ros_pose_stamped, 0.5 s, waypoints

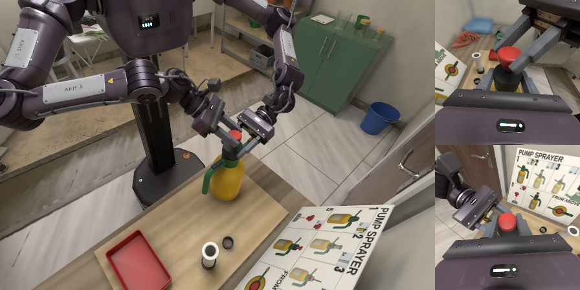R 533 -5 301, 64 49 -58, 61 -79 0, 38. L 531 -5 250, 4 -93 -37, -100 -5 0, 57. Base. Camera 801 -316 729, -48 44 -76, 62 78 7
right_pose: {position: {x: 0.5332, y: -0.0050, z: 0.3009}, orientation: {x: -0.842, y: -0.287, z: -0.432, w: 0.146}}
right_gripper: {position: 0.0382}
left_pose: {position: {x: 0.5310, y: -0.0054, z: 0.2504}, orientation: {x: 0.599, y: -0.571, z: 0.405, w: 0.389}}
left_gripper: {position: 0.0572}
base: {forward: 0.0000, left: 0.0000, turn_left: 0.000}

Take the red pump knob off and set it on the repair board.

right_pose: {position: {x: 0.5328, y: -0.0045, z: 0.4198}, orientation: {x: -0.842, y: -0.287, z: -0.432, w: 0.146}}
right_gripper: {position: 0.0260}
left_pose: {position: {x: 0.5310, y: -0.0055, z: 0.2504}, orientation: {x: 0.598, y: -0.571, z: 0.406, w: 0.389}}
left_gripper: {position: 0.0440}
base: {forward: 0.0000, left: 0.0001, turn_left: 0.000}
